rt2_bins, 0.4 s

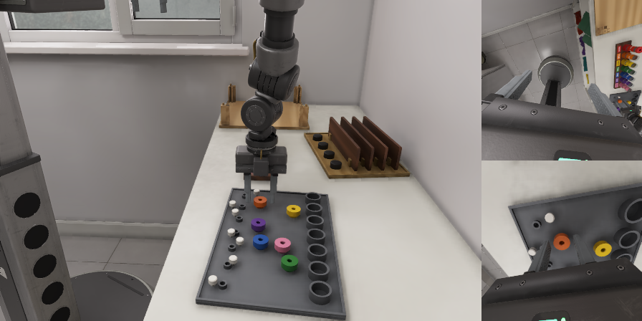R 174 -564 34, 0 0 -100, 47 -88 0, 45. L 457 10 418, 0 0 -100, 0 -100 0, 110. Camera -478 -911 473, 77 47 -42, 52 -85 0

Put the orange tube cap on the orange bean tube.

0 128 128 125 128 128 128 152 128 128 128 128 128 128 0
